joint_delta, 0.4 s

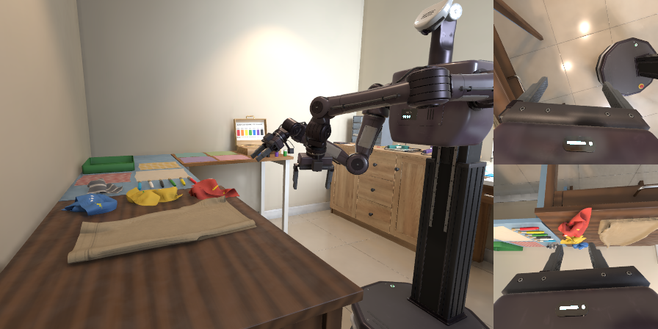R joints 13 2 40 110 -58 -66 23, 570 -412 277, 79 -9 -61, 5 100 -8, 49. L joints 89 -5 -100 65 -69 12 51, 475 -142 204, -9 -24 -97, -93 36 0, 109. Torso joints 671. Base. Camera 1085 661 451, -40 -90 -17, -92 40 0

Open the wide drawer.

R500501499498501500500500 L500498499497500501499500 B485515493
